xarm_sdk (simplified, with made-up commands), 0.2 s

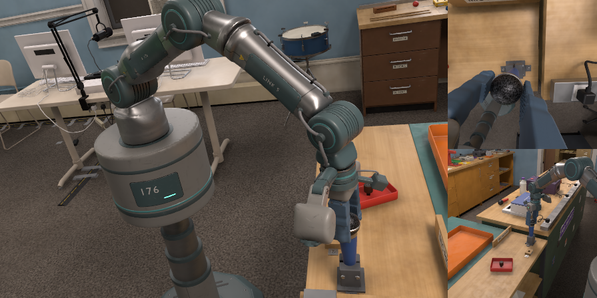R 595 408 159, -1 0 -100, 75 -66 -1, 51. Camera 1228 185 751, -88 3 -47, 14 97 -19
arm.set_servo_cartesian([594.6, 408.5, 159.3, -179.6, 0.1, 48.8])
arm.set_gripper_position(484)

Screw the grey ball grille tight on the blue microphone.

arm.set_servo_cartesian([593.1, 408.6, 158.7, -179.6, 0.2, 49.2])
arm.set_gripper_position(627)
